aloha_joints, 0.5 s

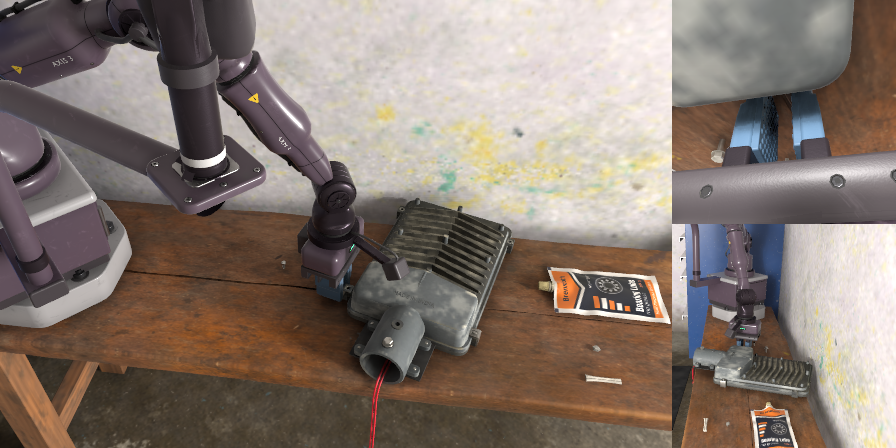R joints 57 59 16 94 -28 31 -141, 310 -305 18, 0 0 -100, -89 -46 0, 14. Camera -66 -794 695, 46 58 -67, 79 -61 0
[0.987, 1.035, 0.280, 1.637, -0.480, 0.537, -2.467, 0.14]

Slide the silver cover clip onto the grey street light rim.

[0.992, 1.046, 0.285, 1.612, -0.478, 0.552, -2.477, 0.12]
